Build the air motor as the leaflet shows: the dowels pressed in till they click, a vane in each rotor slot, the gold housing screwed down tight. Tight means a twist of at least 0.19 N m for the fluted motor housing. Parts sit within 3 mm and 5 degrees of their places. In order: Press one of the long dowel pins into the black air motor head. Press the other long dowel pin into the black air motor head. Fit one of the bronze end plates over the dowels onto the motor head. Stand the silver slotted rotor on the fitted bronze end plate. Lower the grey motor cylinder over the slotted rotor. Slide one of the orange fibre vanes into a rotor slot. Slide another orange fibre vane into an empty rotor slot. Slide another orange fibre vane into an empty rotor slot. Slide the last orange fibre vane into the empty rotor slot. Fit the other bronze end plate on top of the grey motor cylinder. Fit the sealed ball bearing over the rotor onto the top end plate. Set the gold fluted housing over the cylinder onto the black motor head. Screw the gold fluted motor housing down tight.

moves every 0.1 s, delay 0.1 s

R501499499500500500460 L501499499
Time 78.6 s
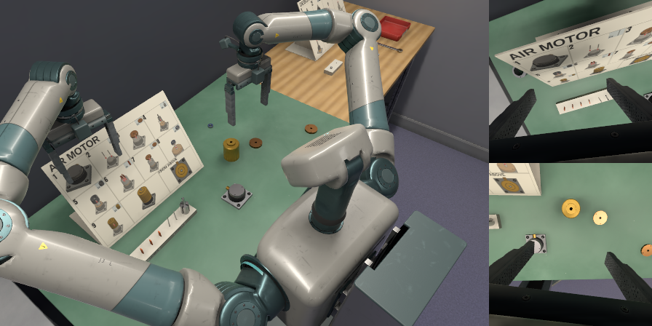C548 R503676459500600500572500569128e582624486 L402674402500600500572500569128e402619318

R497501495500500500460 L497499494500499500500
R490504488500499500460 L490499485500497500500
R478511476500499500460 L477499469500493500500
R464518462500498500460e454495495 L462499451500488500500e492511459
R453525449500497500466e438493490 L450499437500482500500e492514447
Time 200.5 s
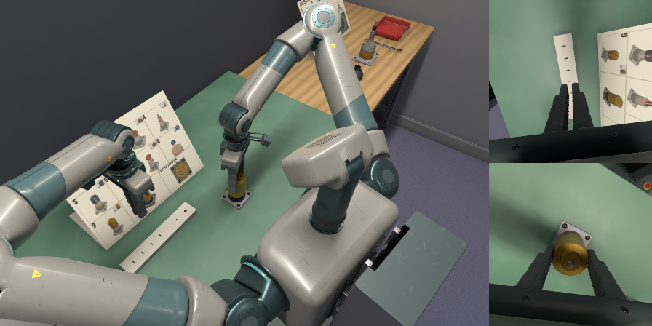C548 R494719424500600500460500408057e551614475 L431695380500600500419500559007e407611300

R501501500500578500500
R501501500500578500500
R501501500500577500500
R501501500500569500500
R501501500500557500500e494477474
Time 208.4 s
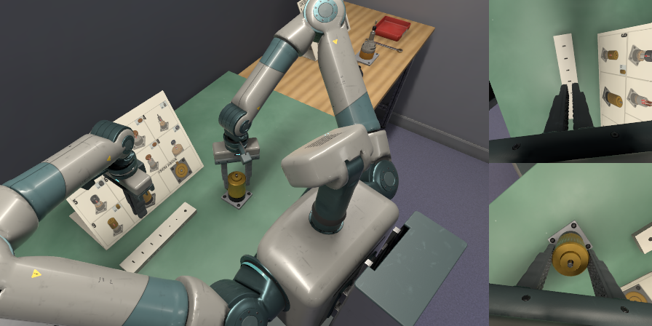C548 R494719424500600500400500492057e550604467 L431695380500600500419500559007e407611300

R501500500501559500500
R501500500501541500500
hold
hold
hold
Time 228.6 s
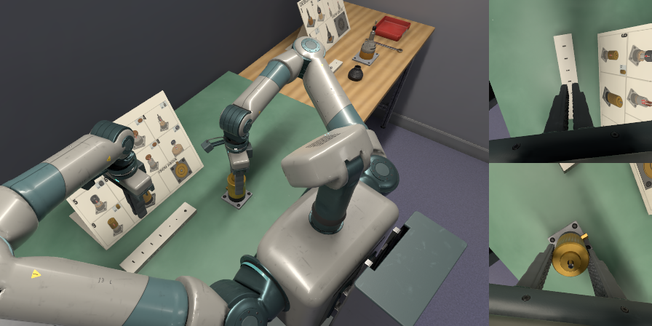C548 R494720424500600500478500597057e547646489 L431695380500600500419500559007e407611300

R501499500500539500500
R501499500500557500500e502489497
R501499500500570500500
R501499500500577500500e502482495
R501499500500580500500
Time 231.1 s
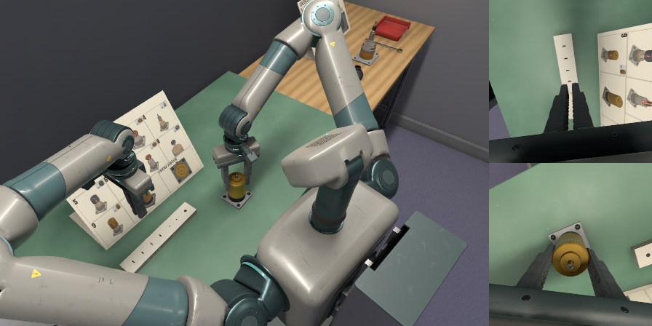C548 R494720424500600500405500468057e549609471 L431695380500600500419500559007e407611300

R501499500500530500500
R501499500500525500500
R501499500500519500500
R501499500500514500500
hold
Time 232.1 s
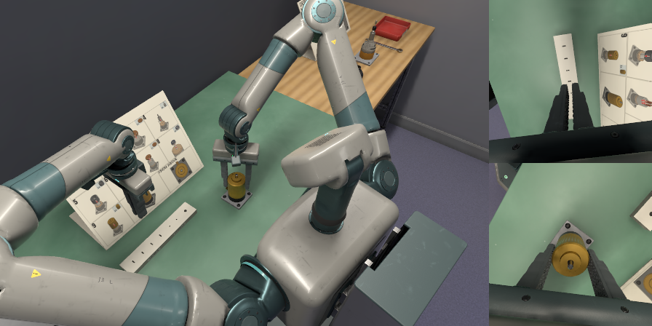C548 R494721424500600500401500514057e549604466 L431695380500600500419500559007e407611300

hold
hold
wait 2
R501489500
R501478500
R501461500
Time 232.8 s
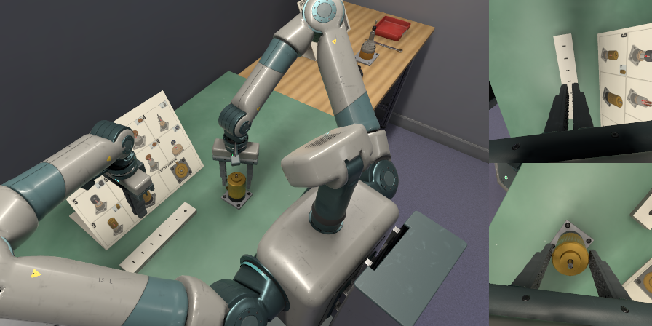C548 R494719424500600500401500514065e549604466 L431695380500600500419500559007e407611300

R503448501
R511435508
R520428517
R530429525500500500500
R534435529
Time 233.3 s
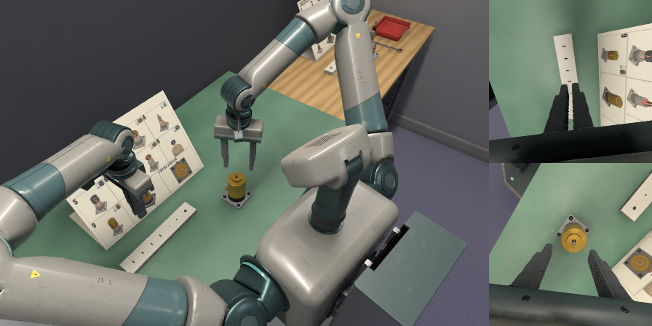C548 R497697427500600500401500515065e563598466 L431695380500600500419500559007e407611300

R531449526
R524464521
R515479513
hold
hold
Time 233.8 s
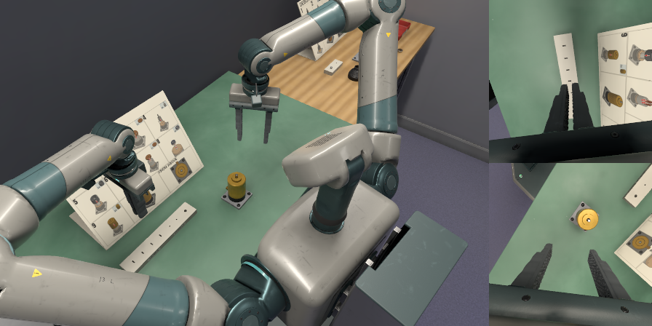C548 R506681436499600500401499515065e584598468 L431695380500600500419500559007e407611300

hold
hold
hold
hold
hold
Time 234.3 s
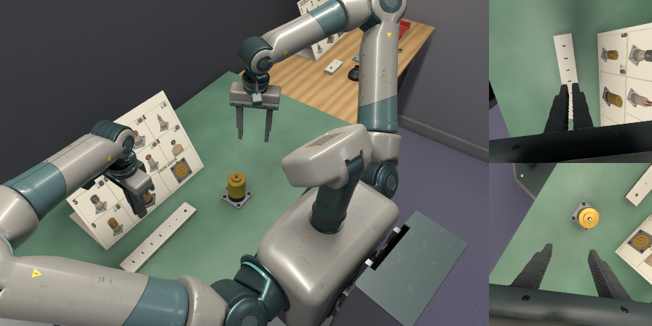C548 R506680436500600500401500515065e584598467 L431695380500600500419500559007e407611300

R501499499
hold
hold
hold
hold
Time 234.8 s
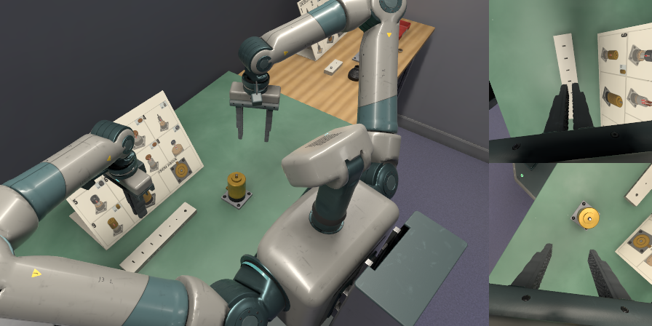C548 R506680436500600500401500515065e584598467 L431695380500600500419500559007e407611300

done
